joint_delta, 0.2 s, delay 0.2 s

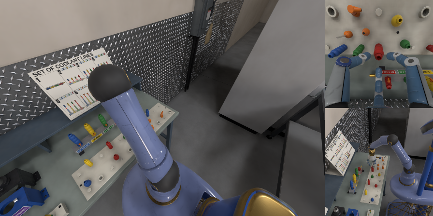R joints -1 27 -27 112 17 46 -96, 452 -153 100, 0 0 -100, 49 87 0, 43, tips 0 -30 147, 25 15 147, -26 15 147. Torso joints 531. Base. Camera -9 90 730, 43 -52 -74, -77 -64 0

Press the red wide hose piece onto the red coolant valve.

R508545508517543445464485t500507499i493496500m507496500 B500500500
